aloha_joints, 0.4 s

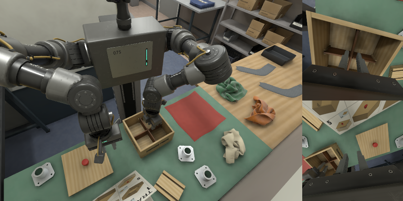R joints 130 24 -126 118 -58 24 -2, 470 -199 1082, 0 0 -100, 0 -100 0, 28. L joints 108 -5 -120 123 -55 -1 134, 352 29 925, 0 1 -100, 98 18 0, 24. Torso joints 762. Base. Camera 728 -149 1639, -58 26 -77, 37 93 4
[1.878, -0.087, -2.091, 2.153, -0.957, -0.021, 2.336, 0.22, 2.264, 0.425, -2.199, 2.051, -1.018, 0.417, -0.030, 0.25, 0.762, 0.000, 0.000, 0.000]

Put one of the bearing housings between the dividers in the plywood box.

[1.992, 0.048, -2.106, 2.041, -0.942, 0.159, 2.007, 0.66, 2.264, 0.424, -2.199, 2.047, -1.018, 0.420, -0.032, 0.25, 0.762, 0.000, 0.000, 0.000]
